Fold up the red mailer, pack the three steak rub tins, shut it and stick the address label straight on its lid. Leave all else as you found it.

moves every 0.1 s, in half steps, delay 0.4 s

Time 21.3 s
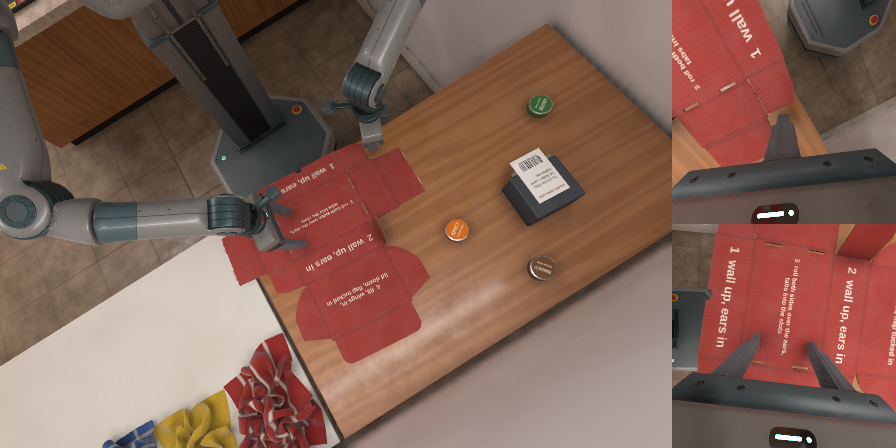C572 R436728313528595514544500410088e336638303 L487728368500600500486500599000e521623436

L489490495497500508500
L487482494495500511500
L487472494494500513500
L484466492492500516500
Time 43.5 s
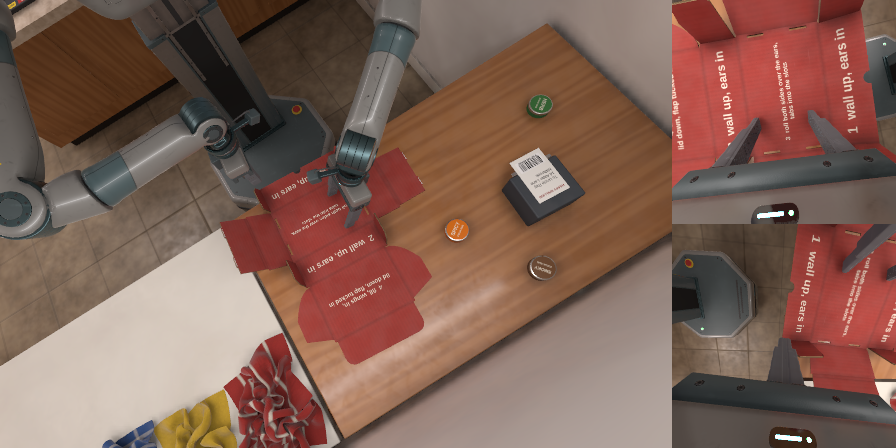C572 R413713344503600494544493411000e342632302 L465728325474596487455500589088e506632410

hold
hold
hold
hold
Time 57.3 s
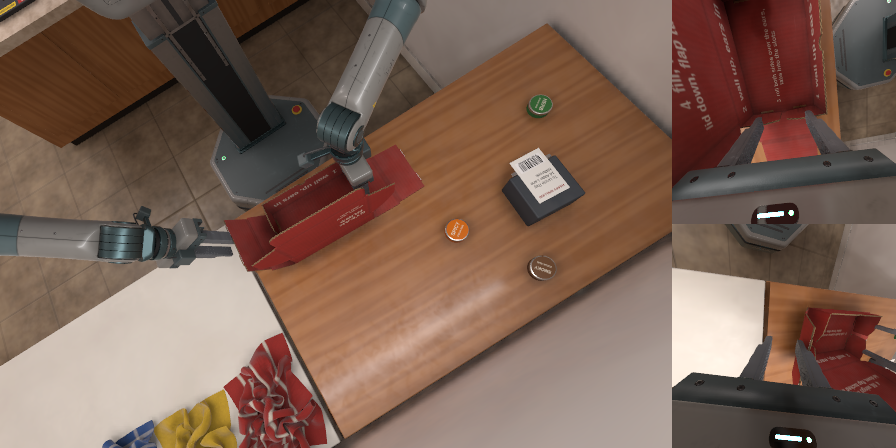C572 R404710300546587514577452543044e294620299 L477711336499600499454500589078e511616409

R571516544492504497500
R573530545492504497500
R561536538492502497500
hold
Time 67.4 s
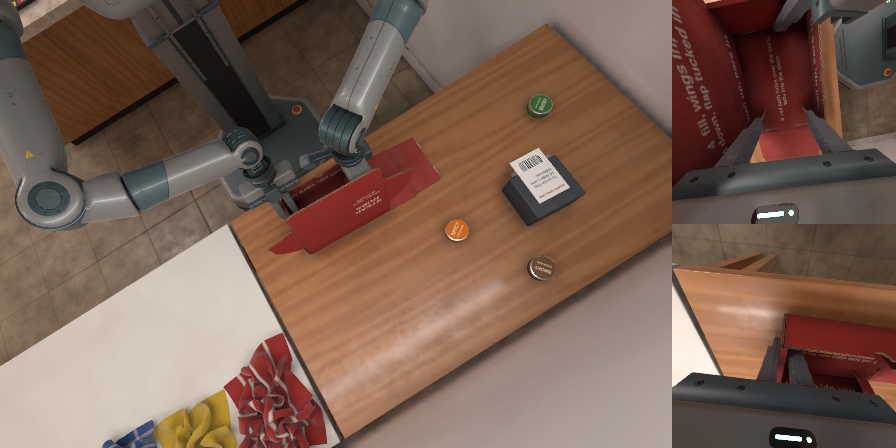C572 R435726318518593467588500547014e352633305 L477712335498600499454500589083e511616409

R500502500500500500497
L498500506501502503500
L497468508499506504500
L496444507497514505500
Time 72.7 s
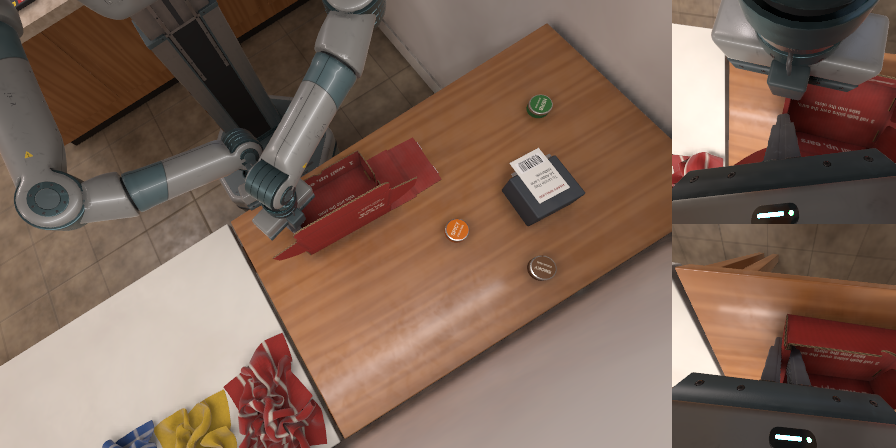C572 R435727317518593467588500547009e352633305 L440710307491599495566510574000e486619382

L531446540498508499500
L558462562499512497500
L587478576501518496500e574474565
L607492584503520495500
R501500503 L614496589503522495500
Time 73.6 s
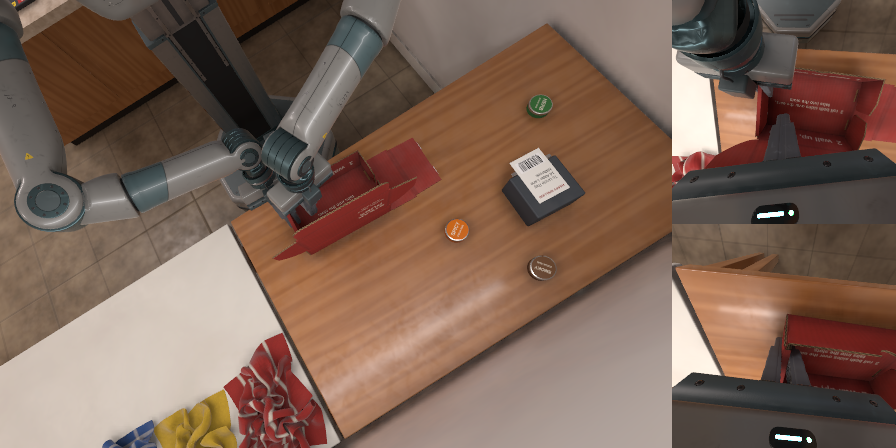C572 R435727317518593467588500547009e352633305 L454702319493600496573508568000e500611393

L615502587503520495500e552486589
L617506584503516495500e546488587
L618514579503514495500
L617520576502510497500
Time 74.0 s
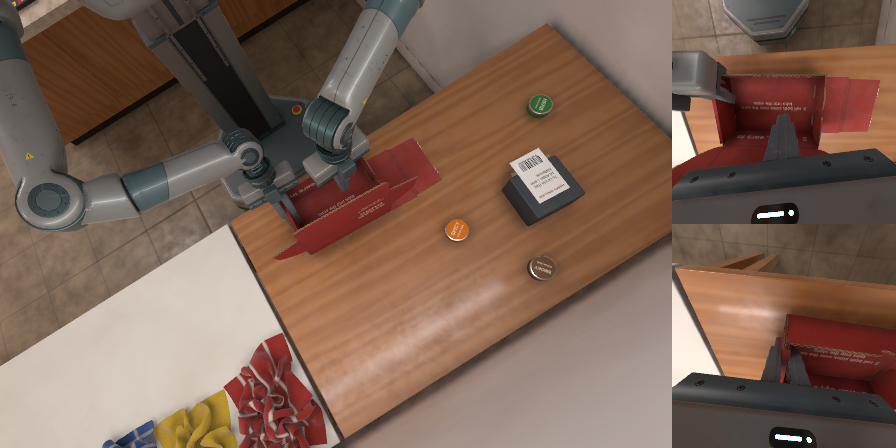C572 R435727317518593467588500547009e352633305 L471702331496600497580505560000e512608407

L618530572502506497500
L617536569
L615542565e516516563
L607552560e511522550
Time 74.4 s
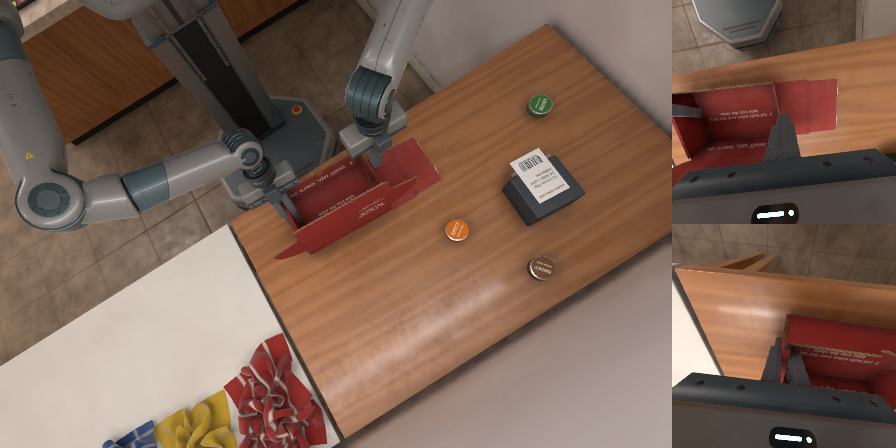C572 R435727317518593467588500547009e352633305 L492703347499600499587502550000e520605422

L585574548e502532530
L561592535e493546510
L534578522e491540499
hold
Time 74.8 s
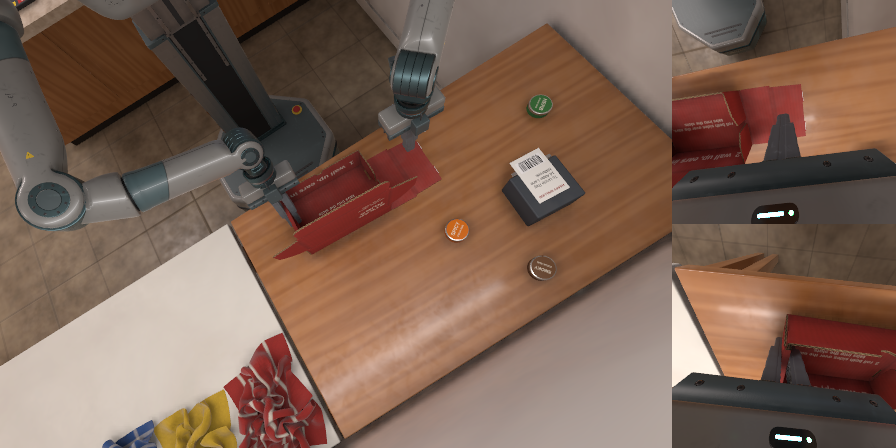C572 R435727318518593467588500547009e352633305 L512708358499600500588501547000e525607436

hold
hold
hold
hold
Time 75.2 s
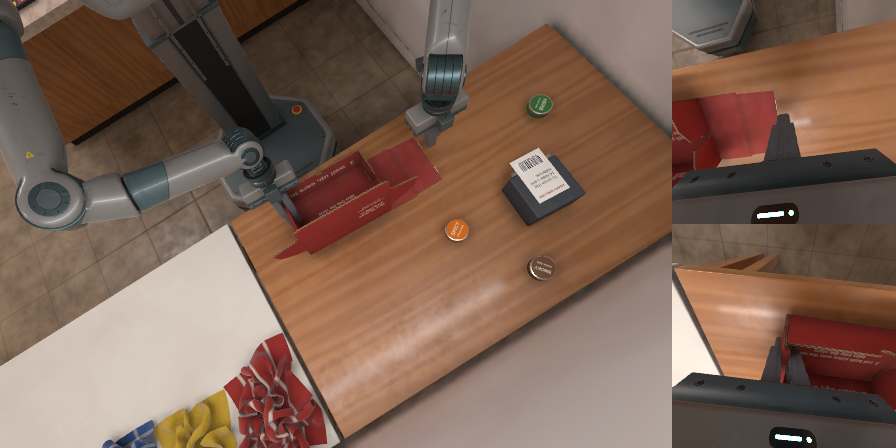C572 R435727318518593467588500547009e352633305 L524722365499600500588501548000e525613440

hold
hold
L497496498
hold
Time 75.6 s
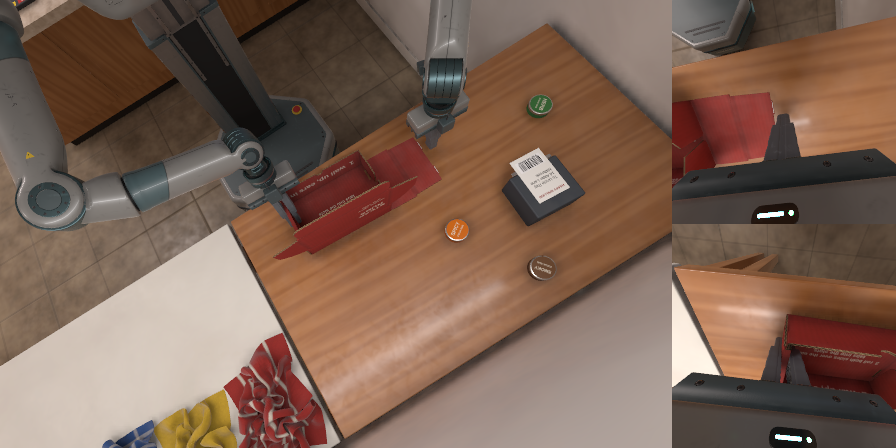C572 R435727318518593467588500547009e352633305 L525724365500600500588500548000e525614440

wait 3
R497500501502500497500 L496510499
R497498501505500492500 L496520499
R496498499507500490500 L493528500497502501500
R496500499507500490500 L489522498493502503500
R497500501 L484514495488500511500
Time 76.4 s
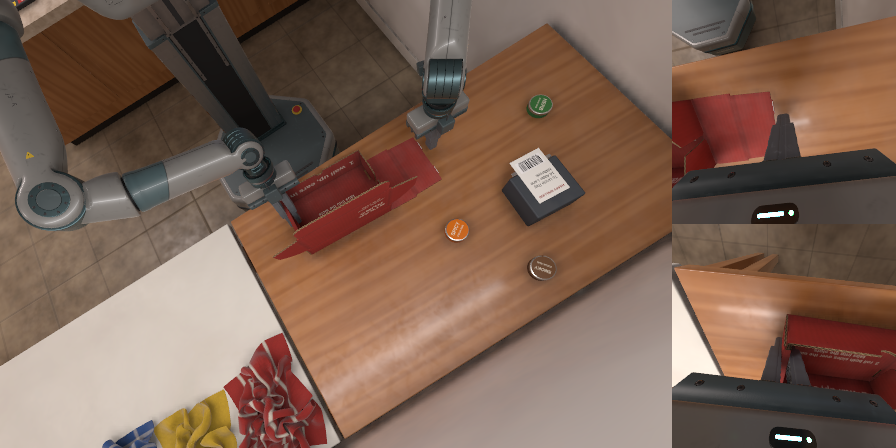C572 R435727317518593467588500547009e352633305 L525723365500600500588500548000e524614439

L481504492482500520500
L479494491477498528500
L478484490473500535500
R499500502499500502500 L473470487472498536500
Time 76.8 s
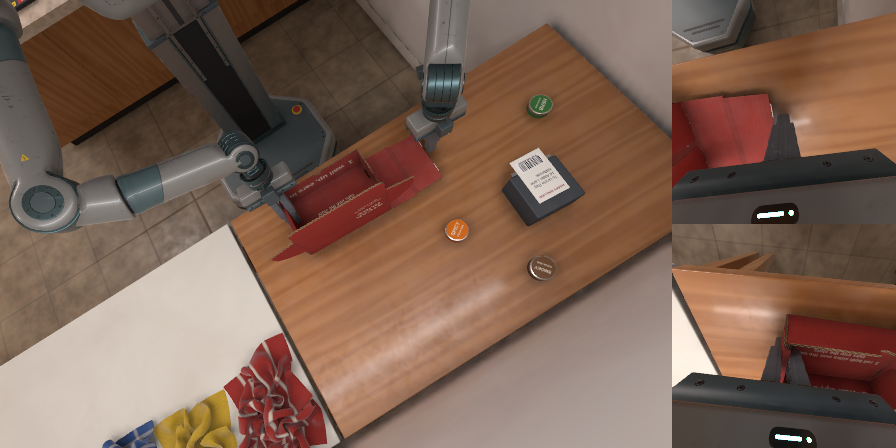C572 R435727317522593469588495547009e349633304 L524727364499600499588501547000e524616439

R501500503497500505500 L469456482473498537500
R502500504497500508500 L461444479475498534500
R502500504497500508500 L456440476480500530500e503500521
L451440476486500522500
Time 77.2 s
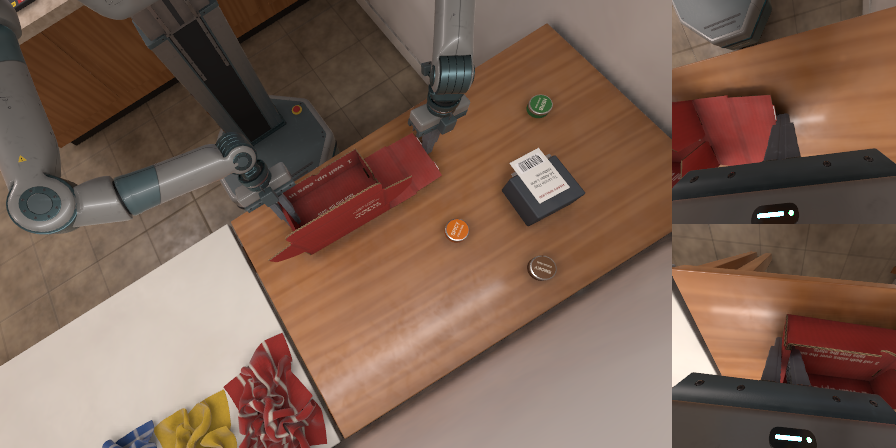C572 R435727317523593470588494547009e348633304 L521728363486598488587518547000e525619446

R502500504500500500500 L445446471493500514500
R502500504500500500500 L439452470496500507500
L439462470496498502500
L452474478
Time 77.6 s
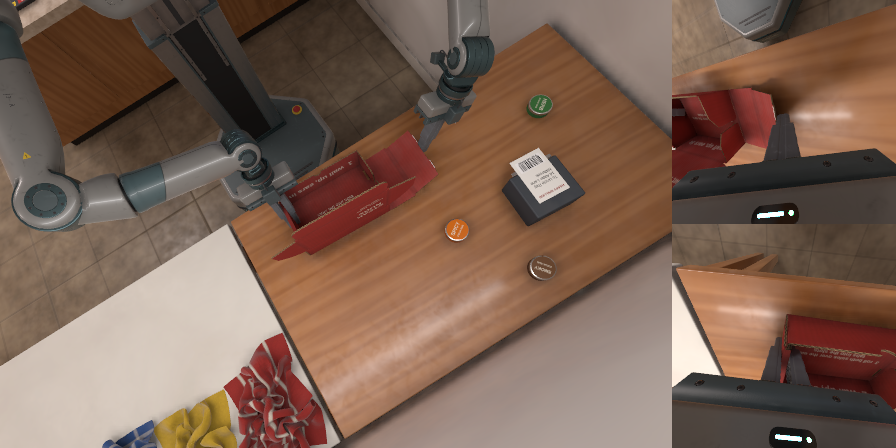C572 R434727317518593467588500547009e351633304 L517720361468591475581541543000e525620453

L470486488
hold
hold
hold
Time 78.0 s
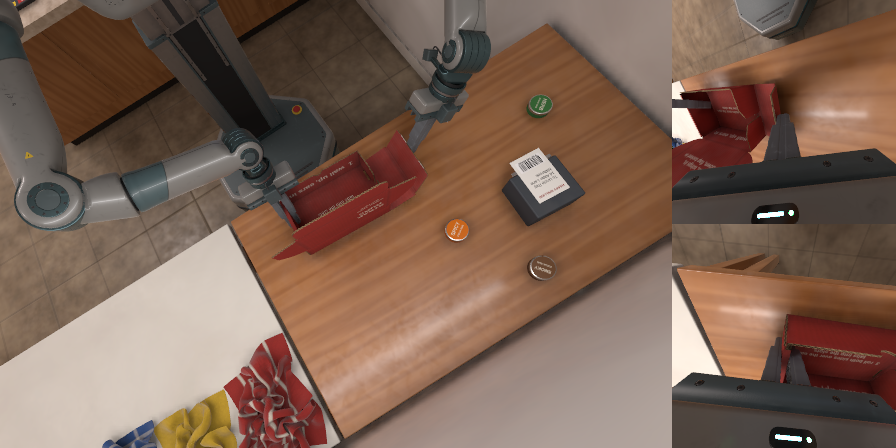C572 R434727317517593467588500547009e352633305 L509712356463588471578547542000e526618453

L478486493498500499540
L462476485497498498540
L446472477495498497540
L440476471495496497540e500490478
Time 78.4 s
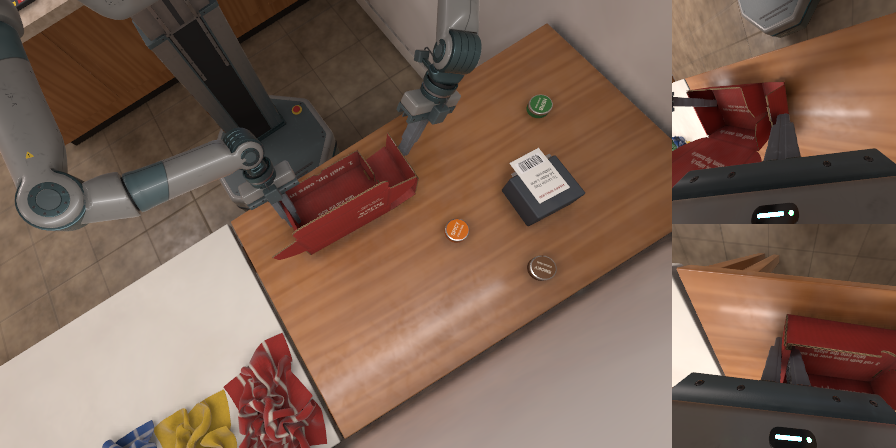C572 R435727317517593467588501547009e352633305 L506711355463588470578547542000e526617453

L437484468496498499540e497496472
L435492467496498499540e496498466
R500500500 L435500467496498499530
L439510470495496497500
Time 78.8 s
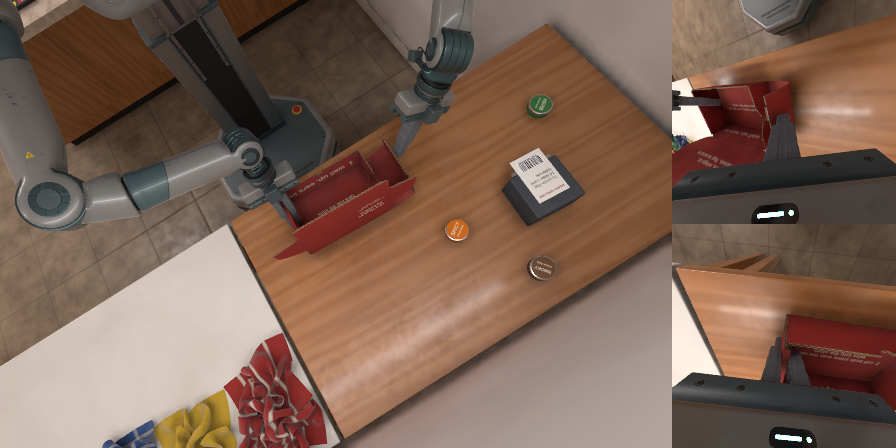C572 R435727317517593467588500547009e352633305 L501708353464588469578547542000e526616453

L444518473495496497500
L450524477495498497500
L467520485
L478520493498500499500
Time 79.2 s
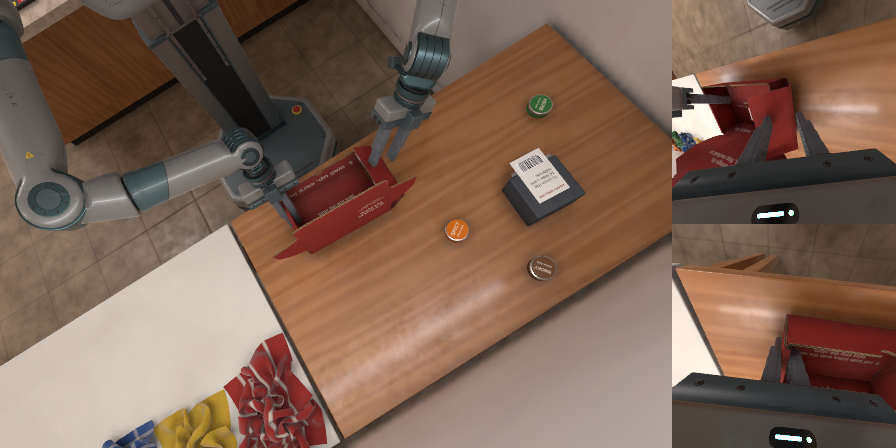C572 R435727318518593467588500547009e352633305 L492706347465587466578547542045e526615449

L489528498498500499500
L494536501498498499500
L496552502497496493500
L498566503499496487500
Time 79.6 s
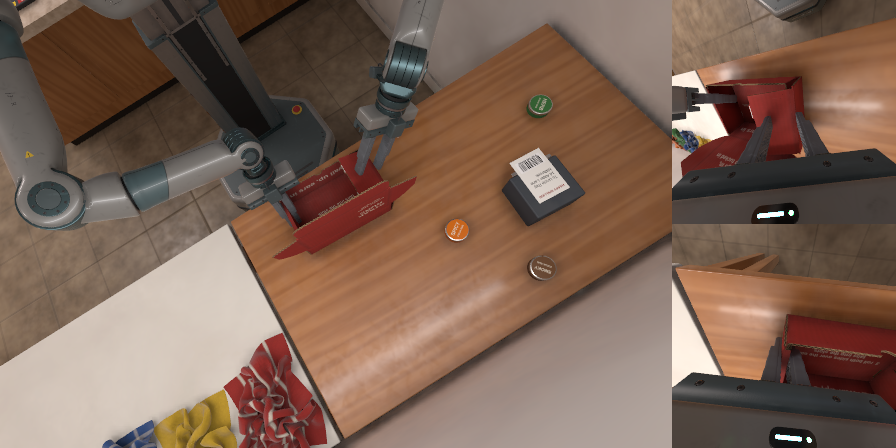C572 R435727318517593467588500547009e352633305 L484708343467587462578547542045e525617445

L496582502502494475500
L494594501505494463500
L494606501508494455500
R503504495500500500500 L503504495501500506500
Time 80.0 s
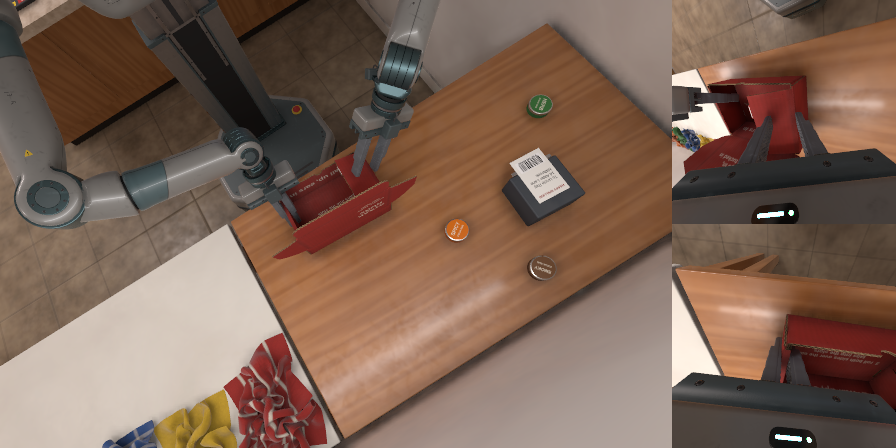C572 R435727318518593467588500547009e352633305 L482708342469586461578547542043e525618445

hold
L511452479489504531497
hold
L492476505495502504500
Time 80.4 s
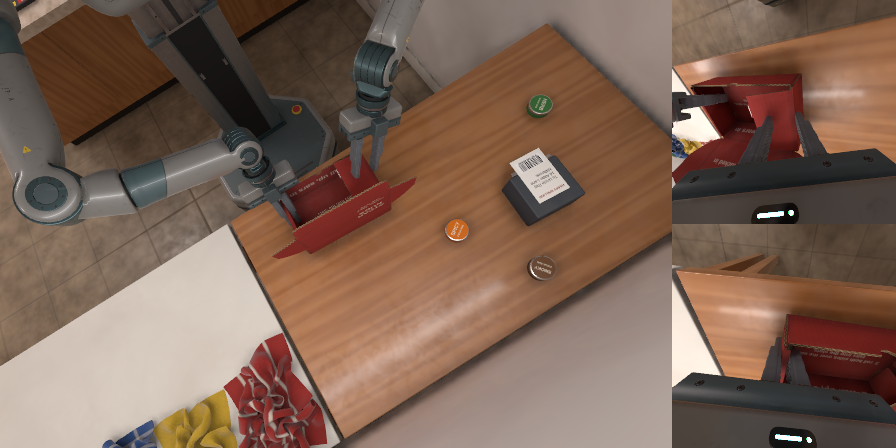C572 R434727318517593467588500547009e353633305 L482708342487591460584532545042e524617440

hold
hold
hold
L498498499
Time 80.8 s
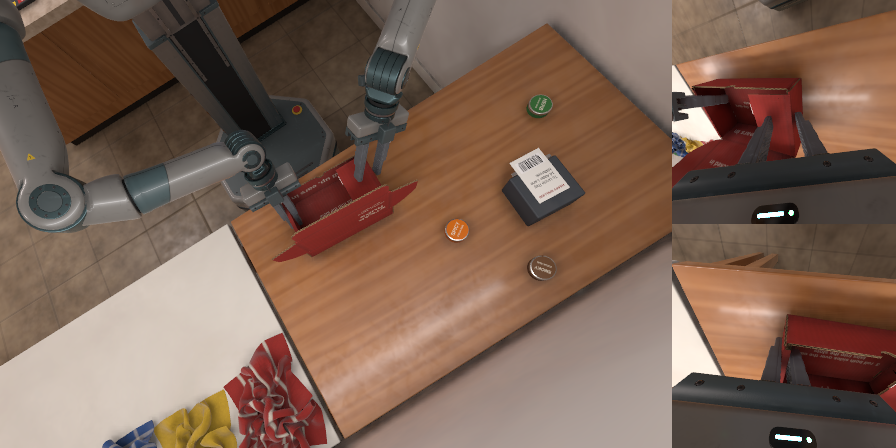C572 R436727316517593467589500546009e352633304 L484710341478589460581540544043e525617442

L499502502501500503500
L502510501501502506500
L505518503501504506500
L505524503
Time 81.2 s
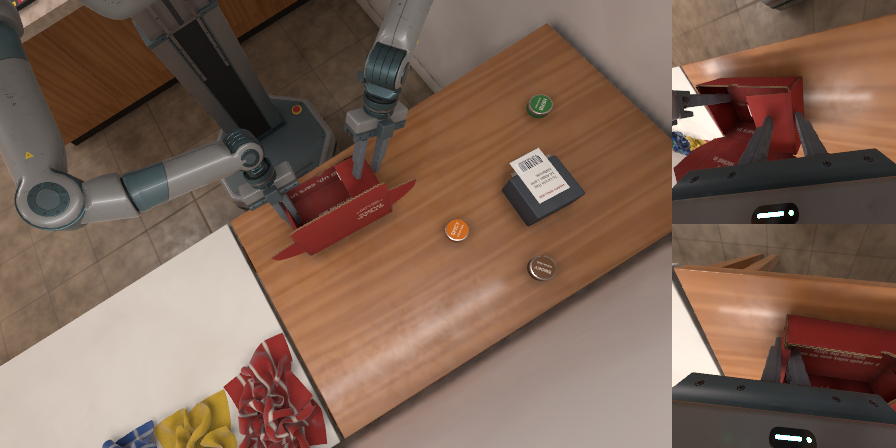C572 R435727317517593467589500546009e352633305 L483709342477589460581540543043e525617443

L502528504
L501528503499500497500
L499524502499498494500
L499516502
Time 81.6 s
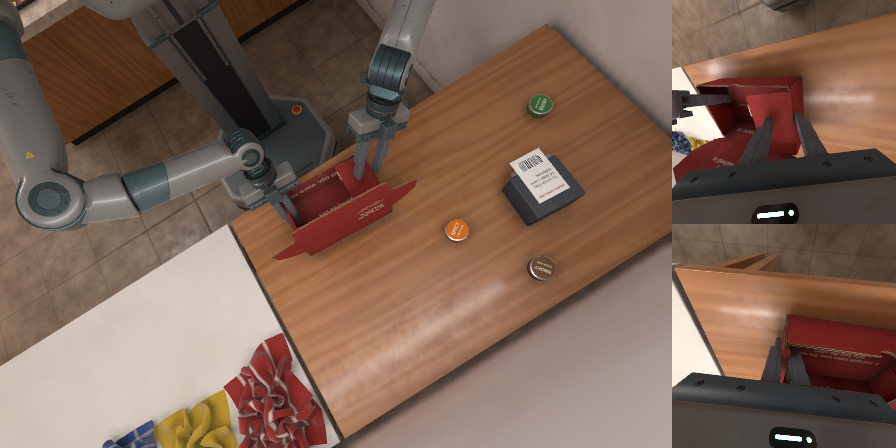C572 R435727317517593467589500546009e352633305 L484710342475588461580542543042e525617443

hold
hold
hold
L499504502501500498500
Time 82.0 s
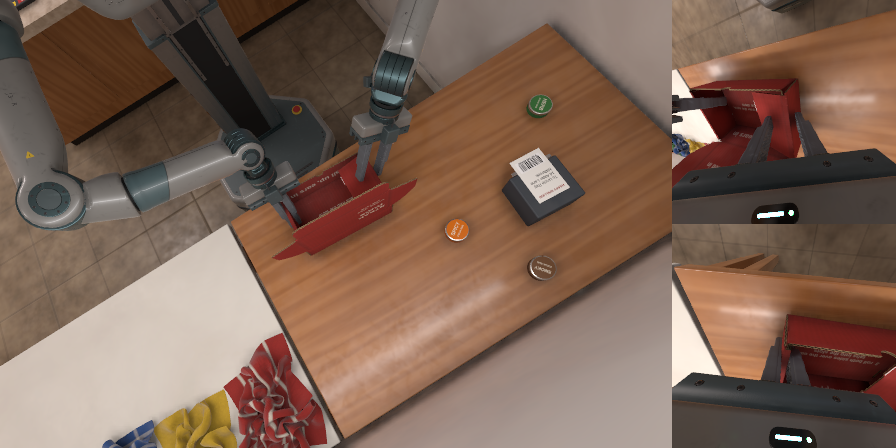C572 R435727317517593467589500546009e352633305 L484714342475588460581542542042e524620443

L497516501502500489500
L497526501504498479500
L496532499504498472500
L494530498505496470500
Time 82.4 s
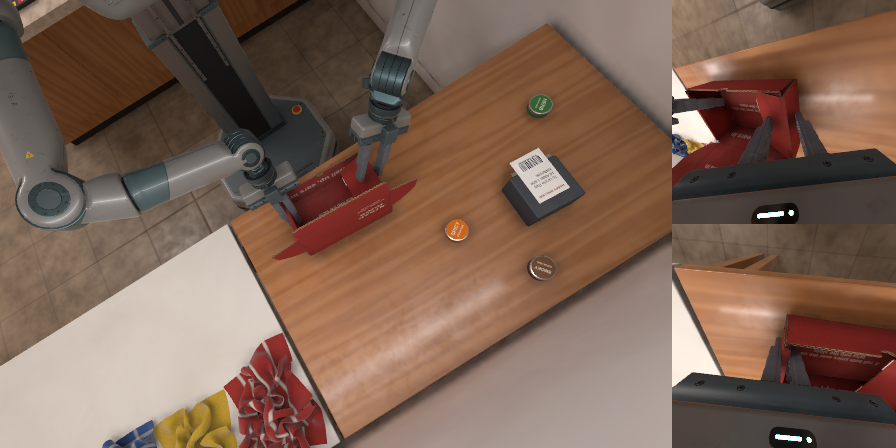C572 R435727317517593467589500546009e352633305 L484715342476588460581541542043e524620443

L497528498505496470500
L496526499505498470500
L497530501507498464500
L499530502507498459500
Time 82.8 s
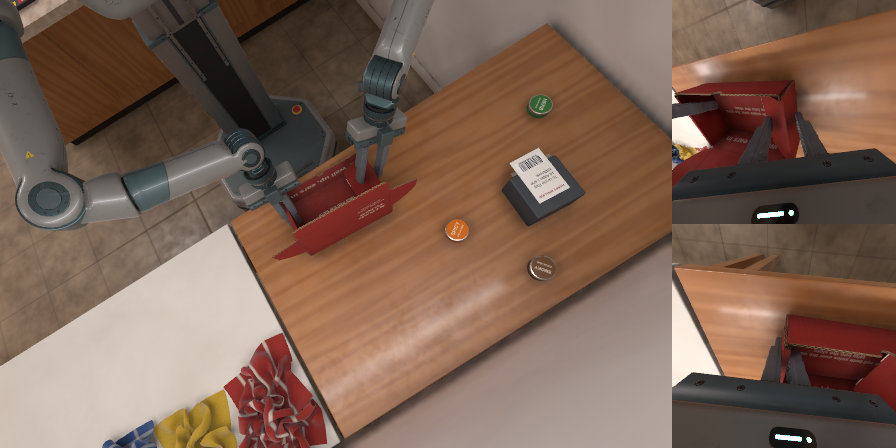C572 R435727317517593467589500546009e352633305 L484718342483590461583534543043e523621441

L499526502508498462500e472520444
L500516500505498470500
hold
L502502501501500491500
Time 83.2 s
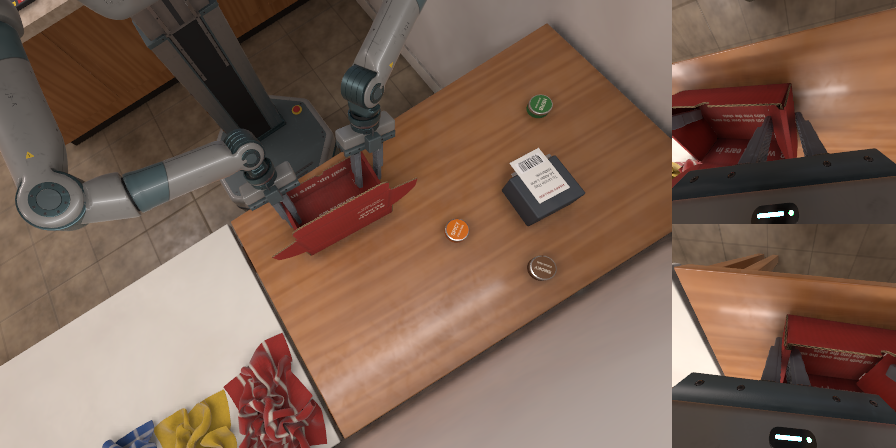C572 R435727317517593467589500546009e352633305 L484723342499593463587519545042e520625435

L502500501
hold
hold
L505498503501500498492
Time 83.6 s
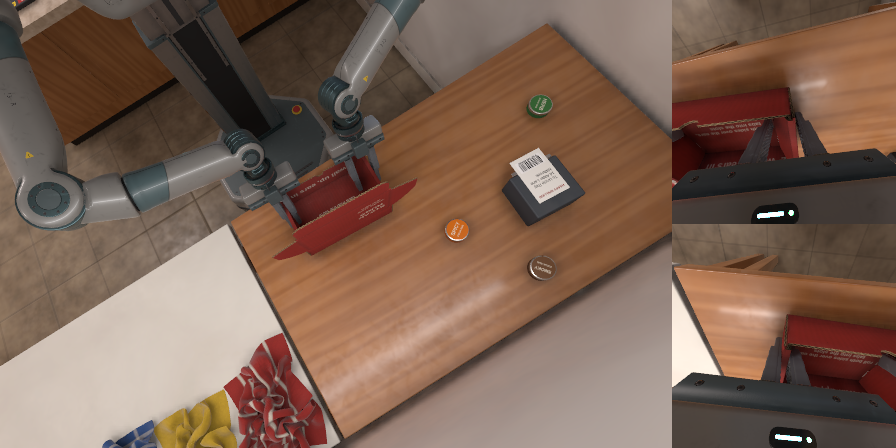C572 R435727317517593467589500546009e352633305 L484726342516593466589502546042e517627428

L508498505
L513498509501500498492
L513498509
L513500509499500497492
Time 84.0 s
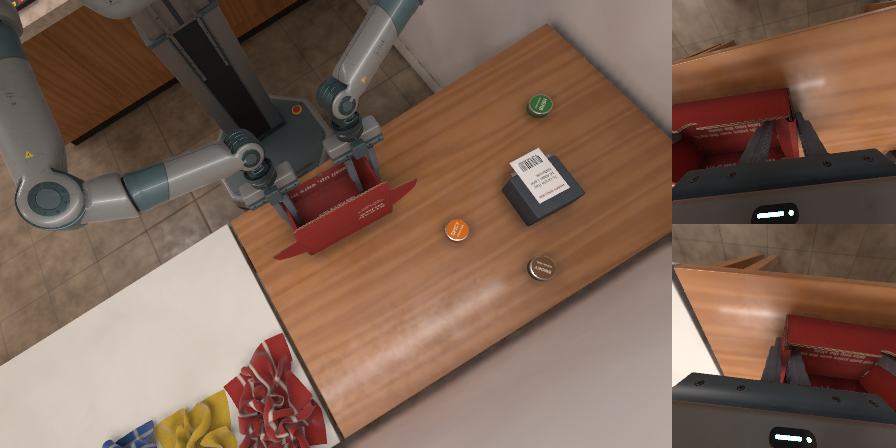C572 R435727317517593467589500546009e352633305 L484726342517593467589501546042e517628427

hold
L507500504499500497492
hold
L502500501501500498493
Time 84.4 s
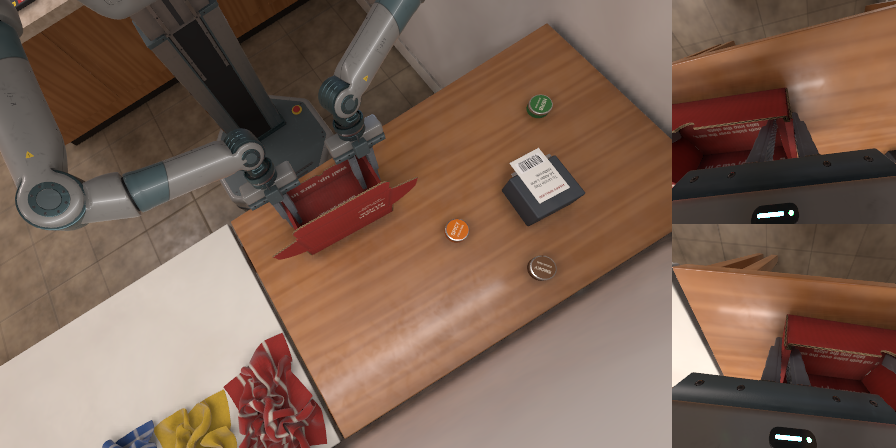C572 R436727317518593468588500547009e353633305 L485726342516593467589501546029e517627429

hold
L499500502502500497495
hold
L496500499500500500497
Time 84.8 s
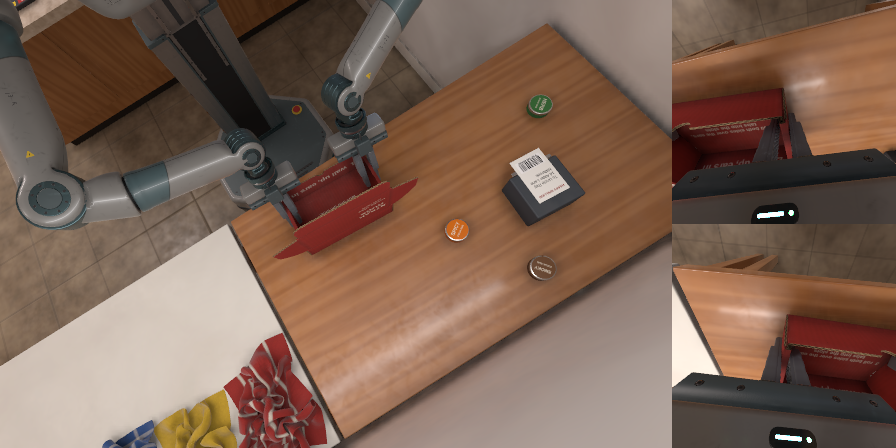C572 R436727317517593467589500546009e353633305 L486726343516593466589502546017e518627430

hold
R496502499500500500517
L496500499500500500500
hold
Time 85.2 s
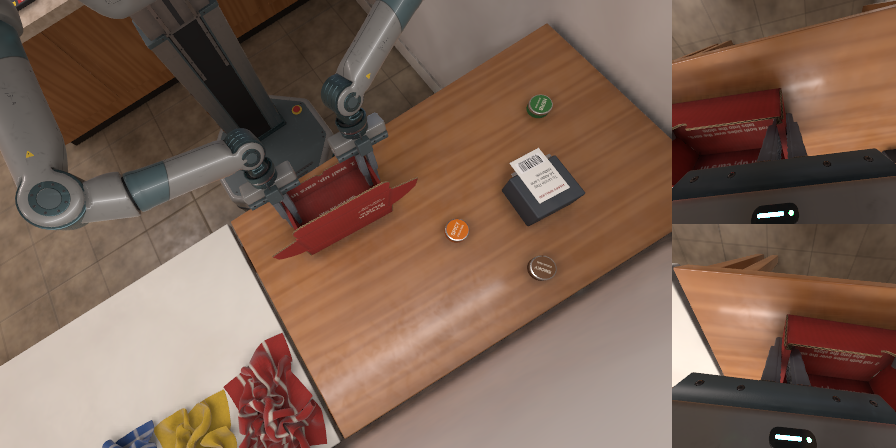C572 R435727317517593467589500546009e352633305 L487726343517593467589500546009e518627430

R496474507
R490436520502500501500
R489402531503500502500
R489386536505500503500
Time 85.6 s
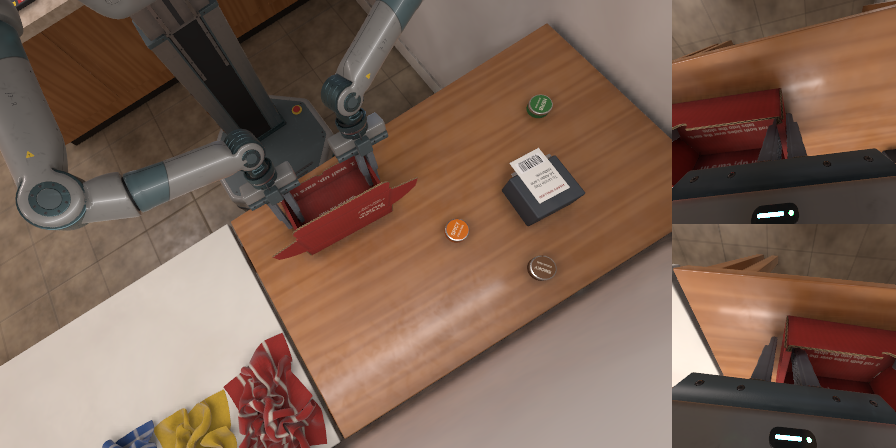C572 R435727317517593468589500546026e352633305 L487726343517593467589500546009e518627430

R509392530512504503500
R540406519521508501500
R550434511522510503500
R539462506
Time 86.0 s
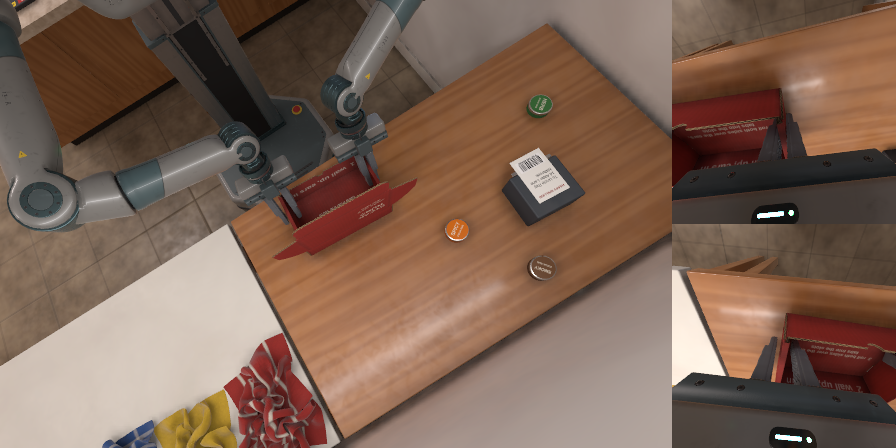C572 R434720319517593468589500546026e352629303 L487726343517593467589500546009e517627429

R517484504
hold
R498496499501500498500
hold
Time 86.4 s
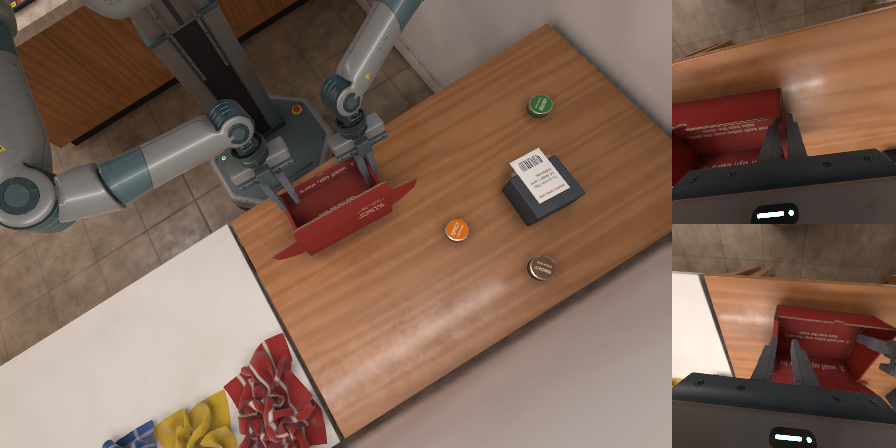C572 R438704323515596476590497543026e355620301 L486726343517593467589500546009e517627429

hold
R540492505510504499474
R582486510521510501500
R619486515528516501500
